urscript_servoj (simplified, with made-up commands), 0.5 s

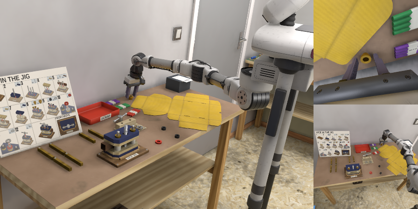R joints 37 89 -92 42 -93 77 -159, 957 -200 847, 20 -5 -98, 27 96 0, 43. Torso joints 601. Base. Camera -56 1377 1547, 44 -82 -37, -86 -50 9
servoj([0.6372, 1.5591, -1.6042, 0.7295, -1.6284, 1.3441, -2.7681])
rq_move(155)
set_torso([0.601])
set_base([0.000, 0.000, 0.0000])

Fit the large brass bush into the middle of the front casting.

servoj([0.6368, 1.5588, -1.6045, 0.7283, -1.6284, 1.3437, -2.7689])
rq_move(241)
